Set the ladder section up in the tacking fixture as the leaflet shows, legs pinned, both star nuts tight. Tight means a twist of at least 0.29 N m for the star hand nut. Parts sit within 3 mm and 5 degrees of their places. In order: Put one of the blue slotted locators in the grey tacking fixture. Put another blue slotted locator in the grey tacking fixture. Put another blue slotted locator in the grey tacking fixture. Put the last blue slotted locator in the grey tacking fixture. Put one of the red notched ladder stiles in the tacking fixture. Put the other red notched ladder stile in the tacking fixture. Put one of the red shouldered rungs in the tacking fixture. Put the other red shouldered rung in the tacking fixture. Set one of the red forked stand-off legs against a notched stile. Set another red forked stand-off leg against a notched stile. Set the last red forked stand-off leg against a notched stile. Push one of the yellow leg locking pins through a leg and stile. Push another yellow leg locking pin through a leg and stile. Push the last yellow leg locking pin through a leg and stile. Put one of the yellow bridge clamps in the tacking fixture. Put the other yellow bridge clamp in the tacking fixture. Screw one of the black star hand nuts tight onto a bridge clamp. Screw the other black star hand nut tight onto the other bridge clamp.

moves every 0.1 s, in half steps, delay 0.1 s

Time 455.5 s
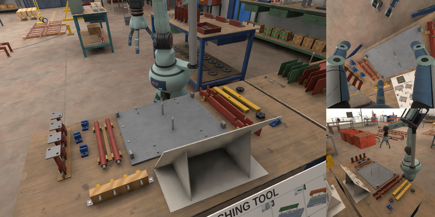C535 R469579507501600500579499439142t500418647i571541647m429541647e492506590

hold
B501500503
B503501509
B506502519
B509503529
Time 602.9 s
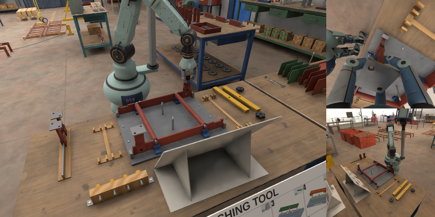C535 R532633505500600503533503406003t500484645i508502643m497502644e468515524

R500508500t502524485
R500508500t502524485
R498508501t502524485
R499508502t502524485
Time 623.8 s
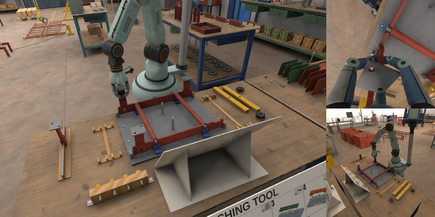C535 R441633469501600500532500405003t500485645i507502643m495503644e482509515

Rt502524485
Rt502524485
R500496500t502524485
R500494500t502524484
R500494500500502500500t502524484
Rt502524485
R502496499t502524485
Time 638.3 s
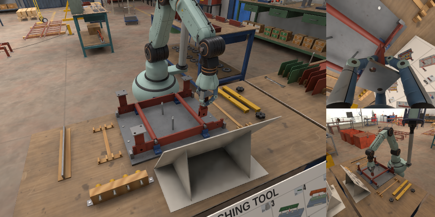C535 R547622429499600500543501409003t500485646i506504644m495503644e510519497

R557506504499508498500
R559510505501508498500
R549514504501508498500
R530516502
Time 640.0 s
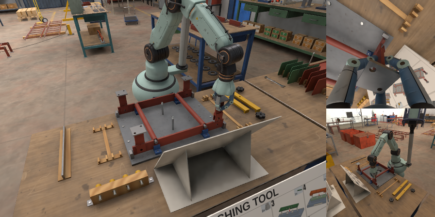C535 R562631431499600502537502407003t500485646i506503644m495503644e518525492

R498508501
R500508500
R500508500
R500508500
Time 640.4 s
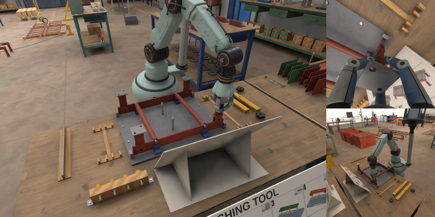C535 R562633431499600502537502407003t500485645i506503644m495503644e519526491

R500508500
R500508500
R501508502
R499508502t500525484i487488490m516480483
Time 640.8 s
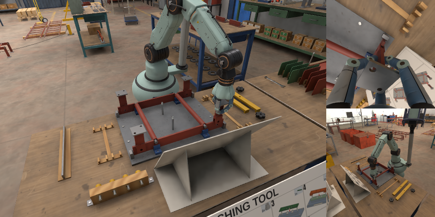C535 R562635430499600502537502407003t500485645i506503644m495503644e519527490

R500508500
R499506498
R500506500
R500508500
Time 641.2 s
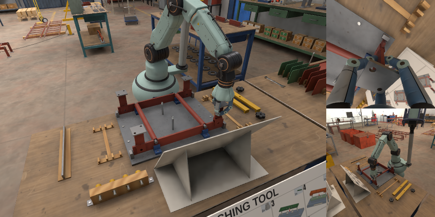C535 R562638431499600502537502407003t500485645i506503644m495503644e520528489

R500508500i488488491
R500508500
R500510500
R500498500
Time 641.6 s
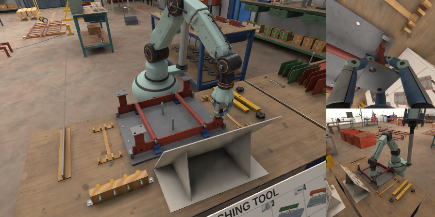C535 R562639430500600502537502407003t500485645i507503644m495503644e520528489

Rm515479484
hold
hold
hold
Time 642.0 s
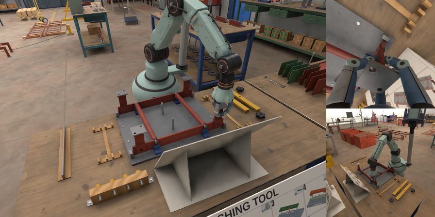C535 R562639430499600502536502407003t500485645i507503644m495503644e520528489

R500498500
Rt499526483i489489491
R501496502
R501494502
R498494501
R498496499499500498500
R498496501
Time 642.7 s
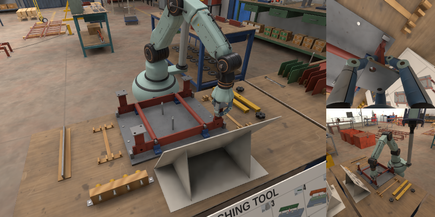C535 R562639431500600502537502407003t500485645i507503644m495503644e520528489

R498498501
R500502500
R500506500
R500508500i490489493
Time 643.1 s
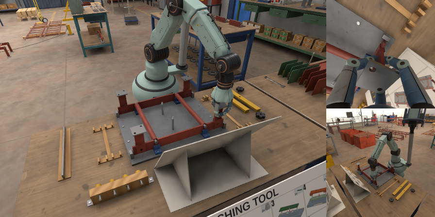C535 R562639431500600502537501407003t500485645i507503644m495503644e520528489

R500508500
R501508502
R501506502
hold
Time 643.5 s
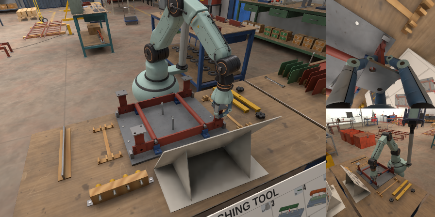C535 R562641431500600502537501407003t500485645i507503645m495503644e520529488

R500504500
hold
hold
R500498500
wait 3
R500500500t499522487i491492494m514484487
Rt500509496i497496498m505494496
Rt500499500i501500500m499500500
Rt500497500i503501500m497501500
Rt500495500i504502500m496502500
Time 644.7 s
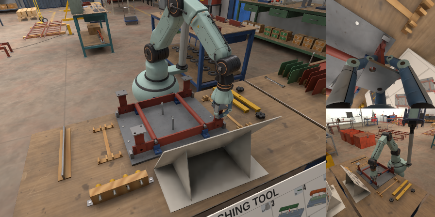C535 R562641430500600502537502407006t500483646i508504645m494504645e520529488

Rt500484500i518510501m481511501
Rt500471500i532519500m468518500
Rt500470500i533520501m465520501
Rt500482500i522513501m477513501
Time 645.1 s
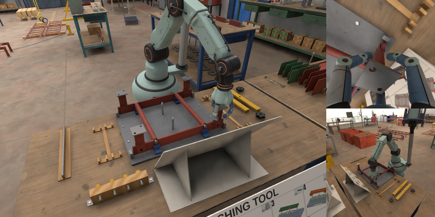C535 R562641431500600502537502407051t500462647i528516646m474515646e520529488

Rt500493500
hold
hold
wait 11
R500488500
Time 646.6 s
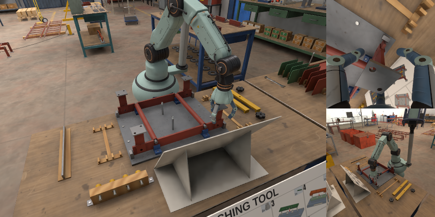C535 R562641431500600502537502407084t500450646i543525647m457525646e520529488

R500470500
R499452502
R500438500
R500444500
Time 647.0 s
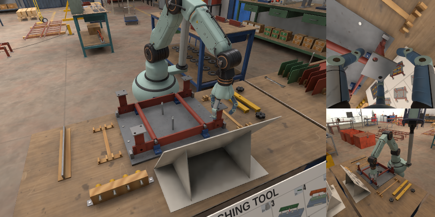C535 R562631431500600502537501407084t500450646i543525647m457525646e518525492

R500462500
R500480500
hold
hold
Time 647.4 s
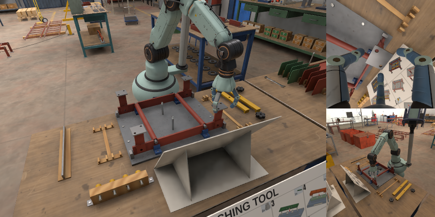C535 R562626431500600502537501407084t500450646i543525647m457525646e517524493

hold
R490480494498500501500t500511500i491495500m509495500
R478462489t500512500i490494500m510494500
R461462479498500499500t500512500i490494500m510494500
R445470471496500499500t500512500i489494500m510494500
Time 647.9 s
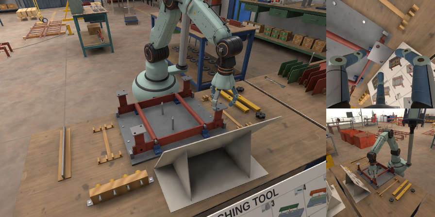C535 R558621429500600501537500407066t500460647i536521647m464521647e514521495

R428478461495500497500t500512500i489494500m510494500
R418484456493500498500t500512500i489494500m510494500
R411492453491500498500t500505500i495497500m509495500
R409496452491500498500t500505500i495497500m504497500
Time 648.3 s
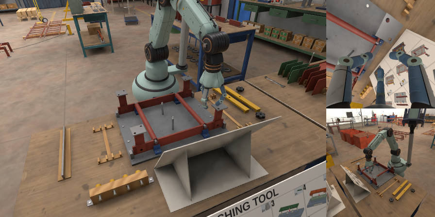C535 R544616421502600497537496407043t500472647i526515647m474515647e508519496

R406498450491500498500t500501499i498499499m501499499
R409500452491500498500t500505499i493496498m505497498
R409500452489500497500t500501500i499499500m501500500
R410500449489500497500t500504499i494496498m506497498
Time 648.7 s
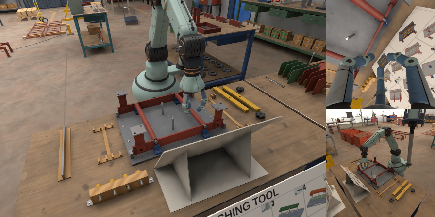C535 R524616410505599491537489408033t500476646i521512646m478512646e501519494

R409500452489502497500t500508497i489494495m511494496
R409500452489502497500t500499501i501501501m499500501
R409500452489500497500i504503502
R409500452487500497500i507504503
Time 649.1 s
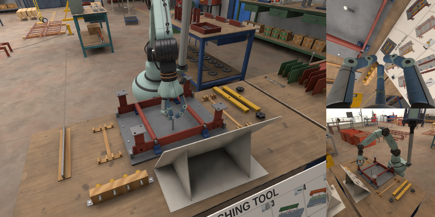C535 R503616399508598482535481409017t500482644i513508643m486508644e494520491

R409500452487500497500m497502501
R409500452489500497500t500499500
R409500452489500497500
R413502453489500497500
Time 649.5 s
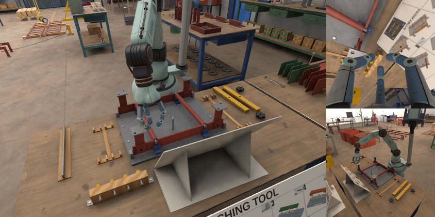C535 R480616387511596473535471411031t500477647i520512646m480511647e484525484

R418502456489502497500
R423504458491502496500
R423510458491500498500
R425516458491500498500
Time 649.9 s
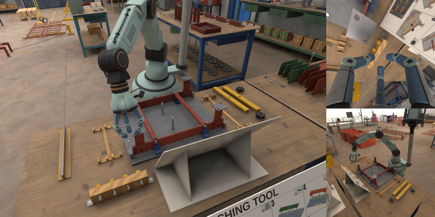C535 R464616378514593467533464413031t500476647i520512646m480512647e478529479

R437518467491500498500
R455518477493500498500
R461526479494500500500
R461536479494500500500
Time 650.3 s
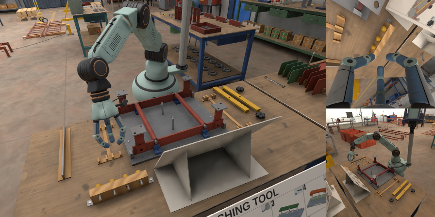C535 R449620370516591462533459415031t500476647i520512646m480512647e469538472

R468550482495502497500
R476564488493502498500
R488580495494500500500
R498588499494500500500
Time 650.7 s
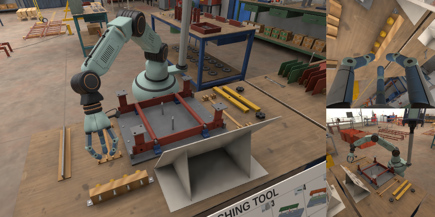C535 R443633367516589458532455417031t500476647i520512646m480512647e465545467

R500578500495500497500
R500560500496500499500
R501538498
R503526495
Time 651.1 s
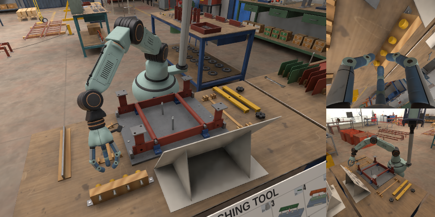C535 R443647367517588455532452418031t500476647i520512646m480512647e463550465

R503512495
hold
R500500500
hold
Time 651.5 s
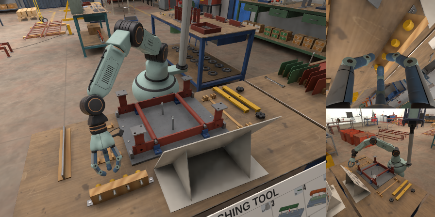C535 R443651366517587455532452419031t500476647i520512646m480512647e463552463

R501504498
R505516488499500498500
R509528479
R510532477499500498500
R507532480
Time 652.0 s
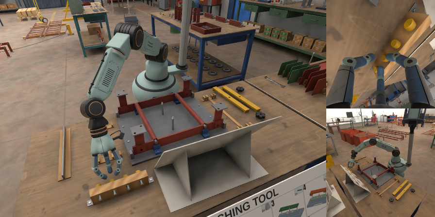C535 R444654363518587455531451419031t500476647i520512646m480512647e463556461

R503520489
hold
hold
Rt500505500i496498500m504498500
